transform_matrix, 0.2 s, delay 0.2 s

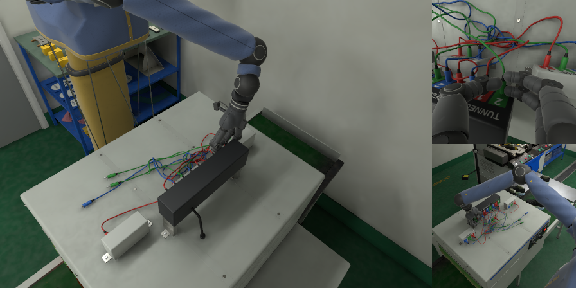R 904 -99 104, -2 -28 -96, -3 96 -28, 2, tips 0 -15 159, 15 8 161, -15 11 161. Base. Camera 1302 -660 887, -41 54 -74, 73 68 9
matrix: -0.999 -0.027 -0.019 0.904 -0.020 0.960 -0.279 -0.099 0.026 -0.279 -0.960 0.104; gripper: 0.002; thumb: 0.000 -0.015 0.159; index: 0.015 0.008 0.161; middle: -0.015 0.011 0.161
base: 0.000 0.000 0.000

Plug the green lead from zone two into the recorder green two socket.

matrix: -1.000 -0.026 -0.016 0.916 -0.021 0.960 -0.279 -0.099 0.023 -0.279 -0.960 0.104; gripper: 0.000; thumb: 0.000 0.006 0.145; index: 0.015 -0.008 0.150; middle: -0.015 -0.007 0.150
